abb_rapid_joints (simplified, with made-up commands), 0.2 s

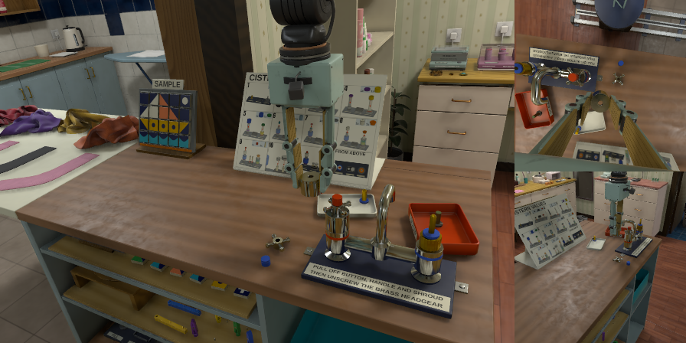R joints 5 41 103 -1 36 -4, 794 -74 1017, -1 -1 -100, 0 100 -1, 45. Torso joints 220. Camera 141 -331 1399, 77 45 -46, 46 -88 -10
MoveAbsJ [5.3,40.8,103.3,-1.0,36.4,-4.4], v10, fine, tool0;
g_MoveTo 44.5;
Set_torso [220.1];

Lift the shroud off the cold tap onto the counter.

MoveAbsJ [2.6,43.9,103.7,0.2,32.4,-2.9], v300, fine, tool0;
g_MoveTo 34.9;
